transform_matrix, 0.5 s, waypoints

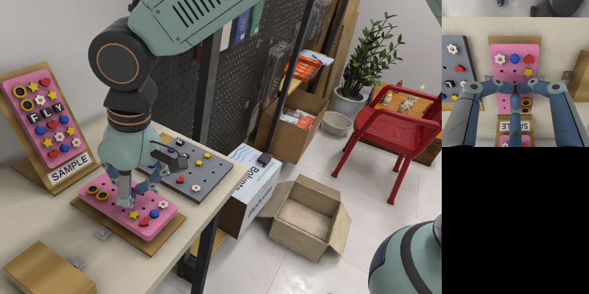R 410 365 56, -1 1 -100, 22 98 0, 8, tips 0 -11 133, 10 6 134, -12 7 133. Base. Camera 71 549 464, 52 -60 -60, -67 -73 15
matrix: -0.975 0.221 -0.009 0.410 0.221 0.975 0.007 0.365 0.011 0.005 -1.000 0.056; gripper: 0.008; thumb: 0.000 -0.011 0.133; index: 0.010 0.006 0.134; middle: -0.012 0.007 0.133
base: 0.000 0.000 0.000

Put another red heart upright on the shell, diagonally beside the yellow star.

matrix: -0.973 0.229 -0.009 0.410 0.229 0.973 0.007 0.365 0.011 0.005 -1.000 0.040; gripper: 0.000; thumb: 0.000 -0.003 0.128; index: -0.002 -0.001 0.125; middle: 0.000 0.000 0.124
